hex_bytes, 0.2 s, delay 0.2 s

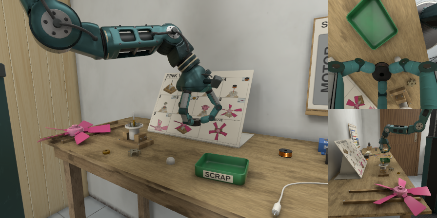R 82 138 570, -1 100 0, -100 -1 7, 31, tips 0 -24 135, 20 11 136, -21 12 135. Base. Camera 1035, 0 16 99, 100 3 0

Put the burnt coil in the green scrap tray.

8CE7029008137F87EEE4C800800800800800800800800800800800800
